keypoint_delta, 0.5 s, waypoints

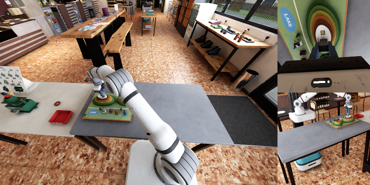R -324 621 550, 0 100 1, 6 -1 100, 25. Base. Camera 746, 0 74 67, 100 0 0

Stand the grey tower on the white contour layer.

R500497500500501486502501515 B500500500
